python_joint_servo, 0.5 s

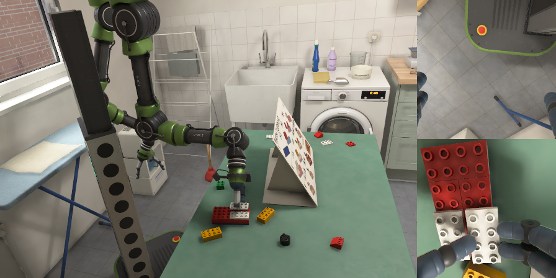R joints 51 -10 101 -42 -82 -101, 230 -531 919, -4 -5 -100, 60 80 -6, 20, tips 0 -18 129, 12 18 131, -12 18 131. L joints 0 -29 79 0 -87 0, 104 220 721, 4 0 -100, -100 0 -4, 126, tips 0 75 145, 12 -74 147, -12 -74 147. Torso joints 802. Base. Camera -204 -1295 1627, 37 82 -44, 88 -46 -11
right.servo_j([0.882, -0.174, 1.764, -0.741, -1.425, -1.756])
right.gripper.move(0.020)
right.move_thumb(0.000, -0.018, 0.129)
right.move_index(0.012, 0.018, 0.131)
right.move_middle(-0.012, 0.018, 0.131)
left.servo_j([-0.002, -0.509, 1.371, 0.003, -1.523, -0.004])
left.gripper.move(0.126)
left.move_thumb(0.000, 0.075, 0.145)
left.move_index(0.012, -0.074, 0.147)
left.move_middle(-0.012, -0.074, 0.147)
torso.move(0.802)
base.move(0.000, 0.000, 0.000)

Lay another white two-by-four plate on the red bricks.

right.servo_j([0.903, -0.160, 1.737, -0.731, -1.399, -1.773])
right.gripper.move(0.005)
right.move_thumb(0.000, -0.014, 0.127)
right.move_index(0.012, 0.015, 0.129)
right.move_middle(-0.012, 0.015, 0.129)
